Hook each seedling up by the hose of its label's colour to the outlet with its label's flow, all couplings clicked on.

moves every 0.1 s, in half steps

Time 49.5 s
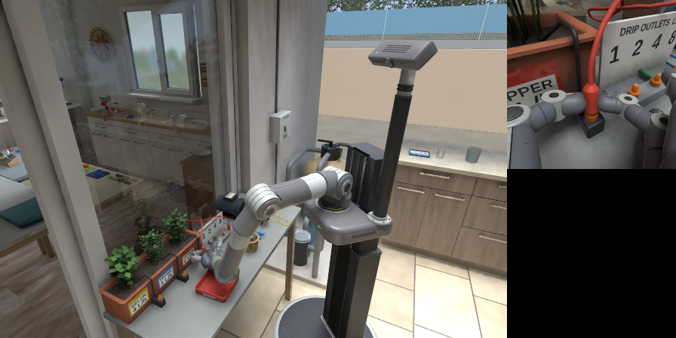C524 R437740540448527581585505553009t500482656i530595676m500515659r470595676e508630472

R500530500e494520506
R499534503
R497528503
hold
hold
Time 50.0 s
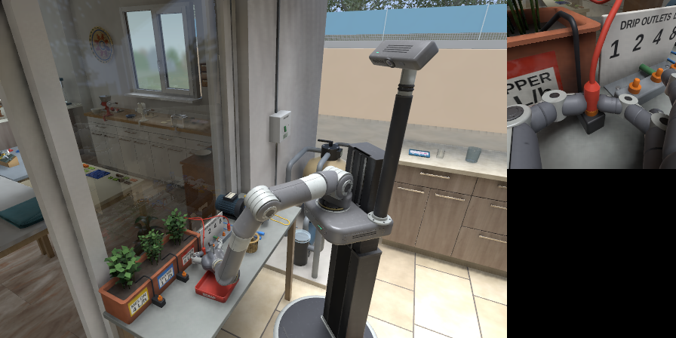C524 R437742539448527581585505553009t500483655i530595676m500515658r470595676e507632472

hold
hold
R497514505
R497508505
R497504505
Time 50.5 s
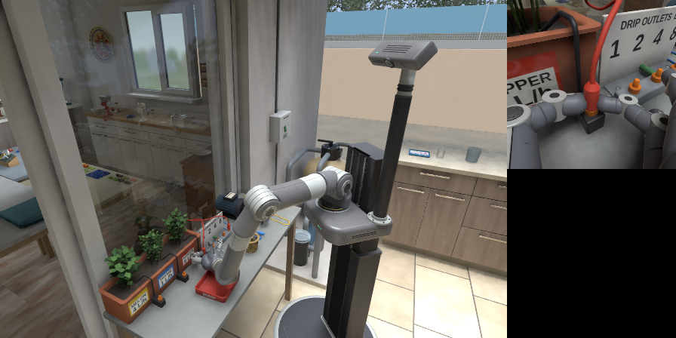C524 R437742539448528581585504553009t500483656i530595676m500515659r470595676e508631472

R497500505
R497498505
hold
R496498506
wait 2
R500500500
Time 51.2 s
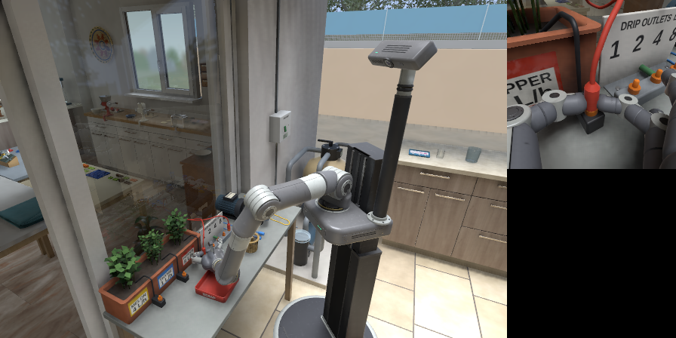C524 R437742539448527581585504553009t500483656i530595676m500515659r470595676e508631472

hold
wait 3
Rt500512493m500479488
Rt500499500m500499500
Rt500498500m500501500
Rt500498500m500502500
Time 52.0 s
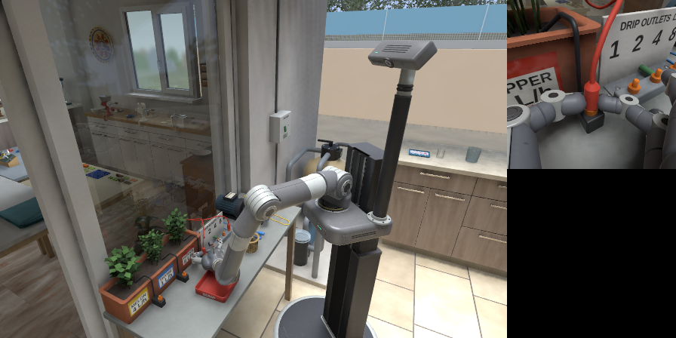C524 R437741539448527581585504553013t500481656i530595676m500517660r470595676e508631472

Rt500497500m500502500
Rt500494500i500508496m500505500r500508496
Rt500494501i500517491m500505500r500519490
Rt500496501i500517490r500520488
Rt500499501i500516489r500517488
